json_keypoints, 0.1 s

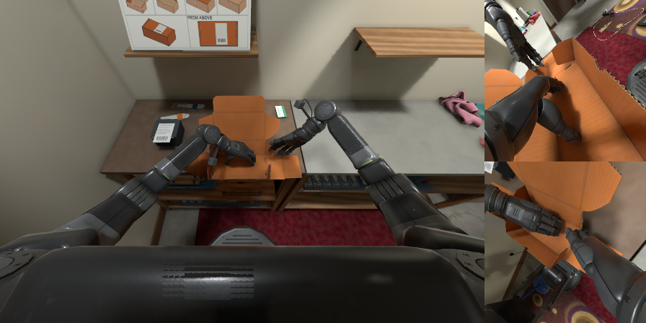R 400 -155 877, -78 44 -45, 60 33 -73, 32, tips 55 104 74, 28 143 97, 9 159 92, -18 145 97, -40 124 84. L 438 9 775, 2 -3 -100, 0 100 -3, 96, tips 15 14 122, 21 -106 124, 4 -106 125, -12 -107 121, -27 -103 103. Base. Head 0 58. Camera 65 -2 1411, 52 0 -86, 0 -100 0
{"right": {"points": [493.1, -207.9, 930.7, 384.1, -163.2, 896.3, 415.8, -146.0, 858.1], "thumb": [55.1, 103.7, 74.5], "index": [28.1, 143.1, 97.0], "middle": [9.1, 159.3, 91.7], "ring": [-17.7, 145.3, 97.2], "little": [-40.3, 124.2, 83.9]}, "left": {"points": [435.8, 13.5, 894.5, 438.2, 67.3, 772.5, 438.4, -48.7, 776.6], "thumb": [15.1, 13.8, 121.6], "index": [20.9, -106.3, 123.9], "middle": [4.0, -106.2, 125.1], "ring": [-12.4, -107.1, 121.3], "little": [-27.4, -103.0, 103.0]}, "base": [0.0, 0.0, 0.000], "head": [0.000, 1.013]}

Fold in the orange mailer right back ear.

{"right": {"points": [486.7, -184.4, 933.6, 377.9, -140.0, 899.1, 407.2, -123.1, 863.5], "index": [25.4, 144.0, 96.0], "middle": [14.1, 151.4, 102.8], "ring": [-17.6, 145.2, 97.3], "little": [-40.5, 124.0, 84.6]}, "left": {"points": [433.6, 16.4, 875.5, 433.8, 71.2, 755.5, 434.0, -38.7, 755.6], "thumb": [15.6, 8.2, 122.7], "index": [20.8, -106.1, 123.9], "middle": [4.9, -88.8, 127.5], "ring": [-12.4, -107.0, 121.3], "little": [-27.8, -104.1, 101.9]}, "base": [0.0, -0.2, 0.000]}
